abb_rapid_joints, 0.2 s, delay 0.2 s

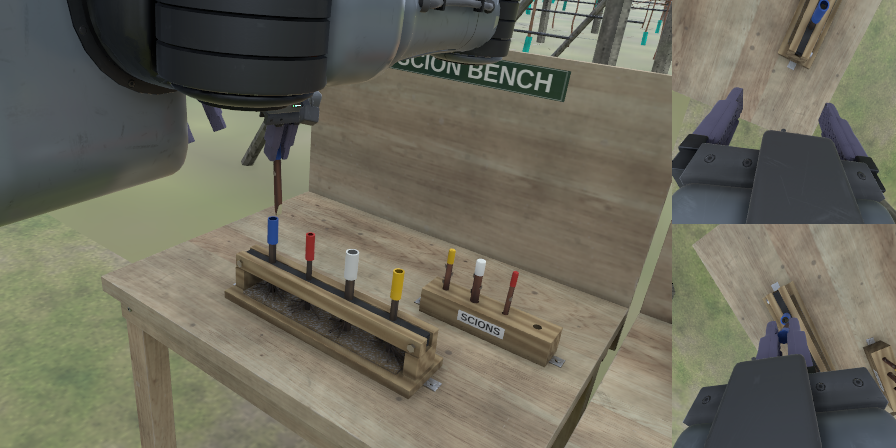R joints 87 3 -88 82 -71 -5 96, 482 136 305, 9 33 -94, 95 -31 -2, 13. L joints 71 70 -71 103 -74 11 48, 476 323 299, 11 -41 -91, -97 -25 -1, 94. Torso joints 568. Base. Camera -220 -513 627, 73 53 -43, 61 -79 6
T_ROB_R: MoveAbsJ [86.7,2.8,-88.4,82.2,-71.2,-4.9,96.5], vmax, fine, tool0;
T_ROB_R: g_MoveTo 13.3;
T_ROB_L: MoveAbsJ [71.1,69.7,-71.4,103.3,-73.6,10.8,47.9], vmax, fine, tool0;
T_ROB_L: g_MoveTo 93.8;
Set_torso [568.1];
Set_base [0.0,0.0,0.0];

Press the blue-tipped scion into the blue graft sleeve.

T_ROB_R: MoveAbsJ [86.6,1.2,-88.3,81.4,-71.4,-5.3,97.2], vmax, fine, tool0;
T_ROB_R: g_MoveTo 0.2;
T_ROB_L: MoveAbsJ [71.1,69.6,-71.4,103.1,-73.7,10.8,47.8], vmax, fine, tool0;
Set_base [0.0,0.1,0.0];
